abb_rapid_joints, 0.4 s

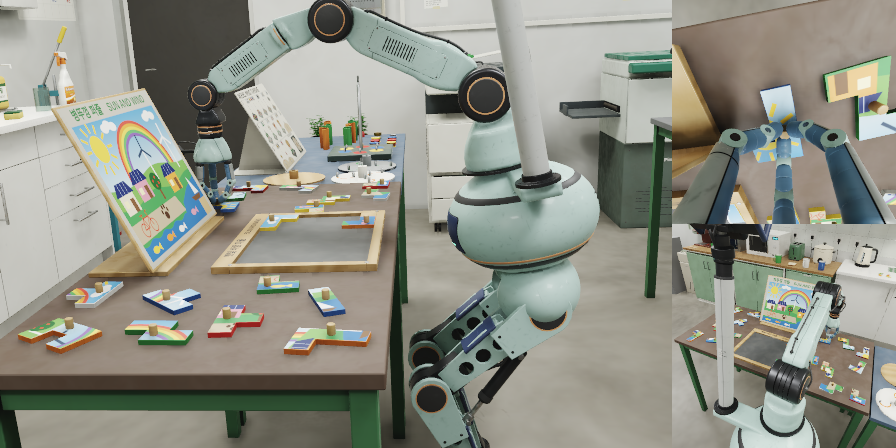R joints 4 46 66 1 57 125, 607 -48 33, 1 0 -100, -64 -77 0, 6, tips 0 -10 146, 10 6 146, -10 6 146. Torso joints 195. Base. Camera 142 1630 402, 10 -96 -26, -99 -9 -6
MoveAbsJ [4.3,45.6,66.1,0.8,57.3,125.0], vmax, fine, tool0;
g_MoveTo 6.3;
Set_thumb [0.0,-10.3,146.1];
Set_index [10.2,6.1,145.9];
Set_middle [-9.9,5.5,146.0];
Set_torso [195.0];
Set_base [0.0,0.0,0.0];

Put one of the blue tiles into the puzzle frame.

MoveAbsJ [5.0,39.3,72.2,1.0,57.5,116.3], vmax, fine, tool0;
g_MoveTo 0.0;
Set_thumb [0.0,4.1,137.8];
Set_index [-8.6,-4.9,133.1];
Set_middle [10.1,-5.5,133.0];
Set_base [-0.2,-0.1,0.0];
